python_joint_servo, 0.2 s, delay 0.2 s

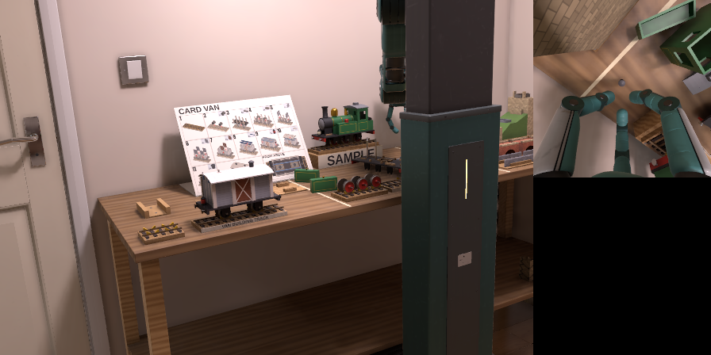R joints 36 37 71 -25 -76 -141, 499 -357 90, 0 0 -100, -25 97 0, 26, tips 0 -22 152, 18 11 152, -18 10 153. Torso joints 690. Base. Camera -1137 989 436, 88 -41 -24, -43 -90 -7
arm.servo_j([0.625, 0.651, 1.233, -0.434, -1.334, -2.465])
arm.gripper.move(0.026)
arm.move_thumb(0.000, -0.022, 0.152)
arm.move_index(0.018, 0.011, 0.152)
arm.move_middle(-0.018, 0.010, 0.153)
torso.move(0.690)
base.move(0.000, 0.000, 0.000)

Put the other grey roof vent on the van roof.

arm.servo_j([0.626, 0.654, 1.244, -0.432, -1.347, -2.471])
arm.move_thumb(0.000, -0.022, 0.153)
arm.move_index(0.019, 0.011, 0.153)
arm.move_middle(-0.018, 0.011, 0.153)
torso.move(0.647)
base.move(0.000, 0.000, -0.001)
